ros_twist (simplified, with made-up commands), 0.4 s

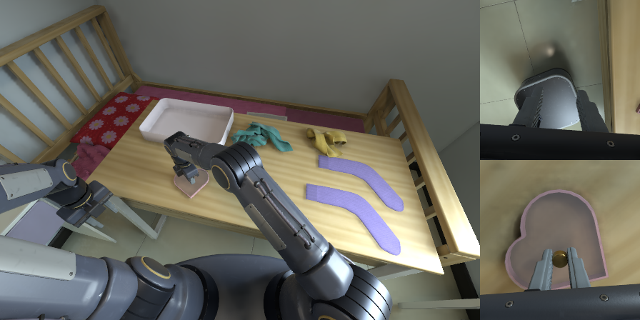R 486 228 25, 0 0 -100, -76 -65 0, 18. L 262 419 161, 0 0 -100, 89 -46 0, 43. Base. Camera 47 5 748, 60 2 -80, 3 -100 0

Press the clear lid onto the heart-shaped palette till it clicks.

right_twist: {linear: {x: -0.010, y: -0.048, z: 0.080}, angular: {x: 0.00, y: -0.02, z: -0.07}}
right_gripper: {position: 0.009}
left_twist: {linear: {x: 0.000, y: 0.000, z: 0.000}, angular: {x: 0.00, y: 0.00, z: 0.00}}
left_gripper: {position: 0.043}
cmd_vel: {linear: {x: 0.000, y: 0.000}, angular: {z: 0.000}}
